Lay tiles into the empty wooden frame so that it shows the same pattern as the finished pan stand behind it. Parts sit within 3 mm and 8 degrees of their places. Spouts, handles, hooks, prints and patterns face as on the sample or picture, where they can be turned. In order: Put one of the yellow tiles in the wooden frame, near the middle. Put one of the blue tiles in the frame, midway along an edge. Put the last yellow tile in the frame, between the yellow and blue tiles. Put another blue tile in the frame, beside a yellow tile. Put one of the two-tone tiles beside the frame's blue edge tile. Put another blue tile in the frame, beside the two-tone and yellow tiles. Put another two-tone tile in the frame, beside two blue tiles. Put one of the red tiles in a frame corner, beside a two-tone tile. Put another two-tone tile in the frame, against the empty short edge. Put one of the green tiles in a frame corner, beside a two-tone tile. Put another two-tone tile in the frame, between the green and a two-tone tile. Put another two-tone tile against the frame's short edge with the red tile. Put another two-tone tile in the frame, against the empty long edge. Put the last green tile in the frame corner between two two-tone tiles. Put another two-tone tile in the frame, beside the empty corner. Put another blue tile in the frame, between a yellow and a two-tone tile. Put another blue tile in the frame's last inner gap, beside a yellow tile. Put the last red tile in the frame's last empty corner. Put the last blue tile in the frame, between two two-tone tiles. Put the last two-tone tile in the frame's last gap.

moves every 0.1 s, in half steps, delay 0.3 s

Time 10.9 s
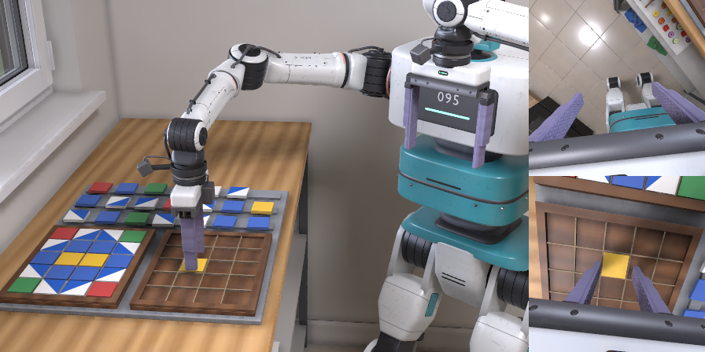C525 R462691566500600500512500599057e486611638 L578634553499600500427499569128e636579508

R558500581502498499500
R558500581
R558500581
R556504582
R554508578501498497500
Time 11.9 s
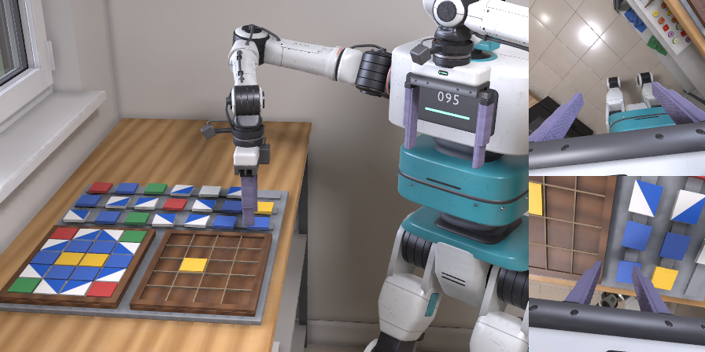C525 R490690606500600499509501600057e490613682 L578634554499600500427499569128e636579508

hold
hold
R500500500500498500500
hold
hold
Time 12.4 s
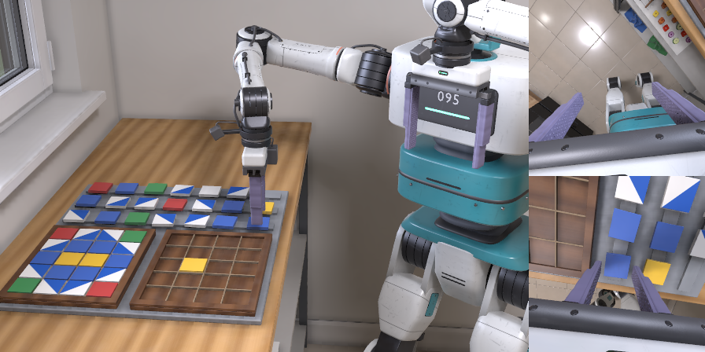C525 R492692609500600500509500600057e491614683 L578634554499600500427499569128e636579508

R499506498
R500514500
R500520500
R500520500
R498514501
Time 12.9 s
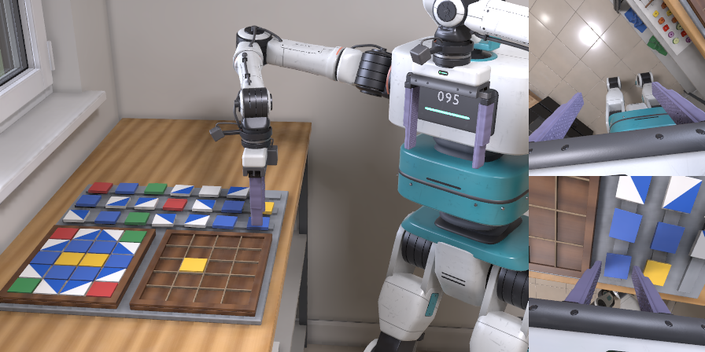C525 R492694609500600500508500600057e491615683 L578634554499600500427499569128e636579508

R500508500
hold
hold
R500500500500500500485
hold
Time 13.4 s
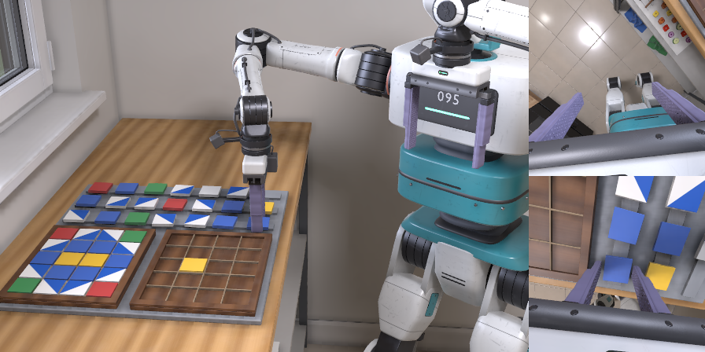C525 R492697609500600500508500600057e490615683 L578634554499600500427500569128e636579508

hold
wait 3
R500498500
R499490498
R498480494500502500500
R497468475
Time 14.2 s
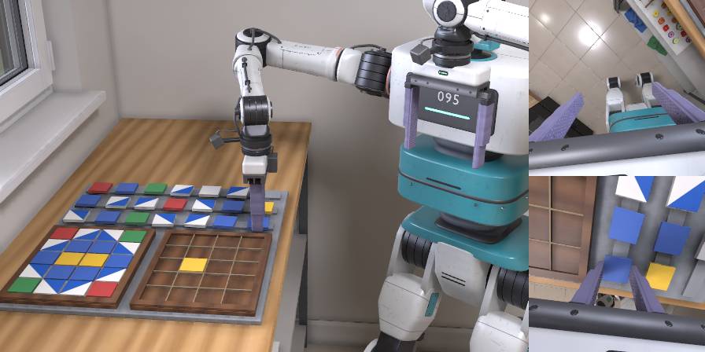C525 R492697609500600500508500600047e490615683 L578634554499600500427500569128e636579508

R493460453
R490470427501502502500
R489484406e483466406
R487494396e487472394
R486498392498502501500e494484396
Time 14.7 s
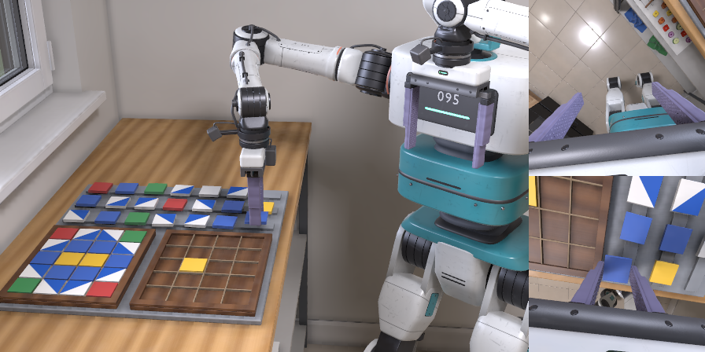C525 R491689599500600500510500599047e488611673 L578634554499600500427500569128e636579508

R488504392e500494396
R488506398e506500402
R487512413498502501500
R490516433
R493516458
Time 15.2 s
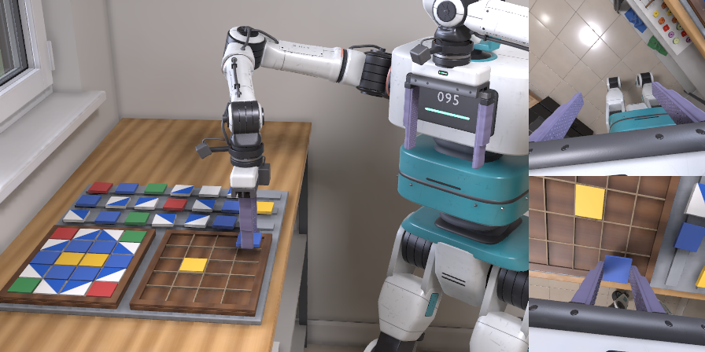C525 R487689571500600501511499599047e486607644 L578634554499600500427500569128e636579508

R497510480
R497504492
hold
hold
hold
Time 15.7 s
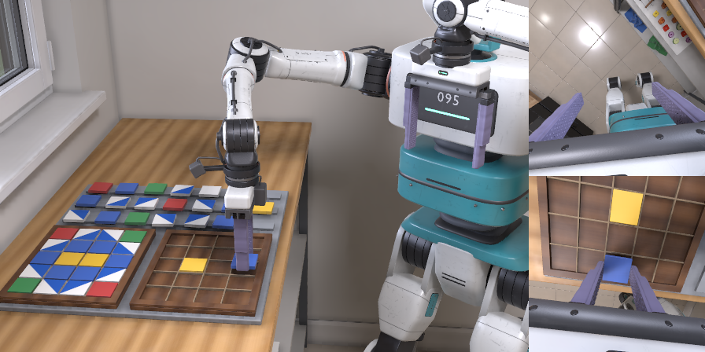C525 R486692560500600500512500599047e488609634 L578634554499600500427500569128e636579508

R501506502
R501510502
R501512502
R500512500
R500510500
R500504500500500500510
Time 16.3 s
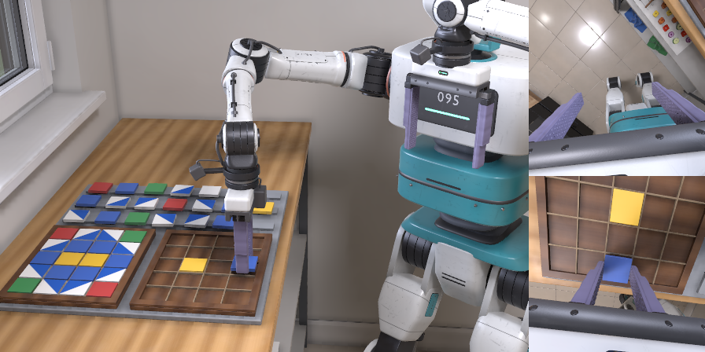C525 R486694560500600500512500599047e488610634 L578634554499600500427499569128e636579508

R500502500
hold
hold
hold
hold
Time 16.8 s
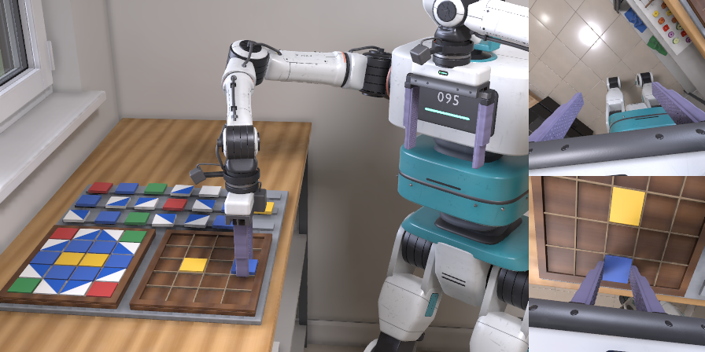C525 R486695560500600500512500599057e488611634 L578634554499600500427499569128e636579508

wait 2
R501492502
R502482506
R503472525
R505468547
R509476571500502500500e492478571
R512488589
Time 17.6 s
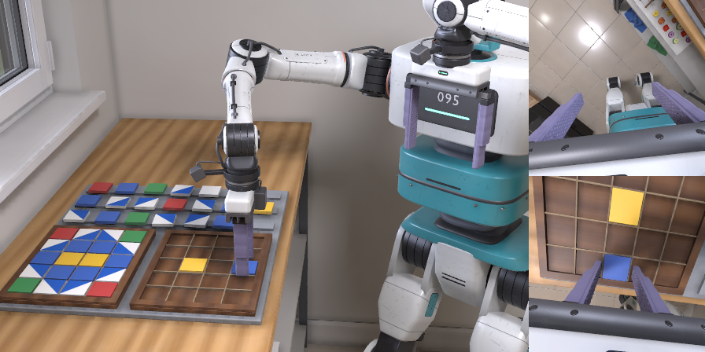C525 R486693561500600500512500599057e487609636 L578634553499600500427499569128e636579508

R513496598
R511498600
R512500602501502497500
R512500602
R514502601502502499500
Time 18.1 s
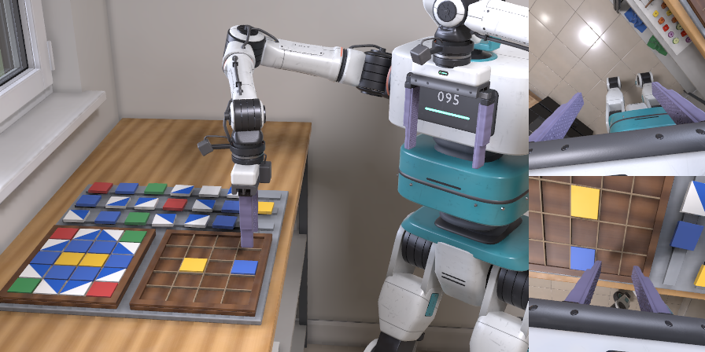C525 R489689583499600499513501599057e486608661 L578634554499600500427499569128e636579508

R511502600
R511502598
R511506594
R510512579502502499500
R508516563
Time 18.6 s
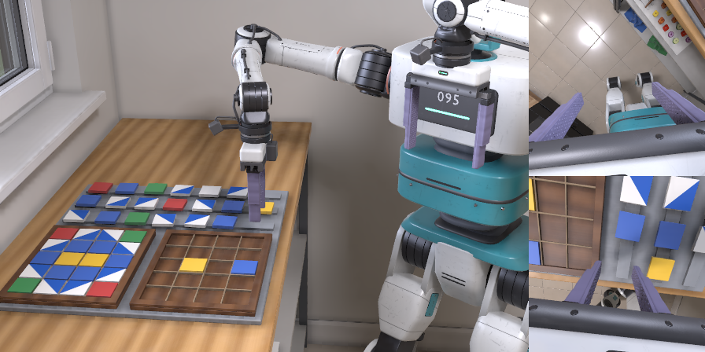C525 R492689611500600499514501599057e493616689 L578634554499600500427499569128e636579508

R504514541
R501510521
hold
R501502502
hold
